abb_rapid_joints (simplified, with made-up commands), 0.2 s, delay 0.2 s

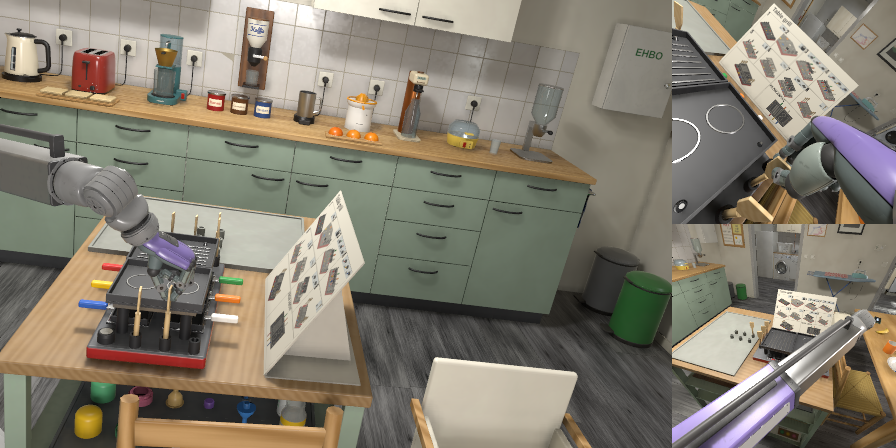R joints 50 97 253 30 -75 -54, 629 -537 1012, 1 2 -100, 100 3 1, 1, tips 15 39 122, 23 57 122, 7 52 123, -8 29 65, -17 31 57. Torso joints 622. Base. Camera 486 -1597 1580, 36 87 -34, 93 -32 17
MoveAbsJ [50.2,97.0,253.4,30.5,-74.8,-53.6], v10, fine, tool0;
g_MoveTo 0.5;
Set_thumb [15.1,39.3,122.3];
Set_index [23.5,57.5,121.8];
Set_middle [7.1,52.1,122.8];
Set_ring [-8.1,28.6,65.0];
Set_little [-16.9,30.6,57.3];
Set_torso [622.2];
Set_base [0.0,0.0,0.0];

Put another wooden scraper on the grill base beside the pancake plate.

MoveAbsJ [50.2,96.5,252.7,30.5,-74.3,-53.9], v20, fine, tool0;
g_MoveTo 0.0;
Set_thumb [15.2,39.7,121.8];
Set_middle [7.1,51.6,122.3];
Set_ring [-7.6,28.6,64.5];
Set_little [-16.0,30.6,58.0];
Set_base [-0.1,-0.1,0.0];
